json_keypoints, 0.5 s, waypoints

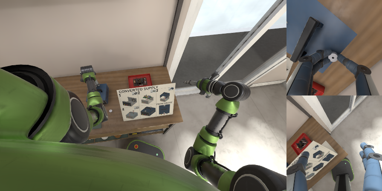R 523 -161 1239, 42 6 -91, -18 -97 -14, 126, tips 0 -75 146, 12 74 147, -12 74 147. L 479 590 968, -4 -6 -100, 57 82 -7, 13, tips 0 15 144, 12 -15 146, -12 -16 146. Base. Camera 95 23 1824, 43 15 -89, 33 -94 0
{"right": {"points": [472.4, -167.8, 1347.2, 536.1, -90.0, 1249.0, 509.6, -232.2, 1228.0], "thumb": [0.0, -74.9, 145.6], "index": [11.5, 73.7, 146.7], "middle": [-11.5, 73.7, 146.7]}, "left": {"points": [483.6, 597.4, 1087.9, 488.1, 604.0, 967.0, 469.2, 576.6, 969.4], "thumb": [0.0, 15.2, 144.2], "index": [11.5, -14.7, 145.6], "middle": [-11.5, -15.9, 146.2]}, "base": [0.0, 0.0, 0.000]}

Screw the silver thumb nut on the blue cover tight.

{"right": {"points": [472.1, -167.8, 1347.4, 535.7, -90.0, 1249.2, 509.2, -232.2, 1228.2], "index": [11.5, 73.6, 146.8], "middle": [-11.5, 73.6, 146.8]}, "left": {"points": [475.9, 599.3, 1092.2, 474.6, 610.6, 971.0, 479.3, 569.6, 974.2], "thumb": [0.0, 19.5, 144.6], "index": [11.5, -18.2, 145.8], "middle": [-11.5, -19.9, 146.4]}, "base": [0.0, 0.2, 0.000]}
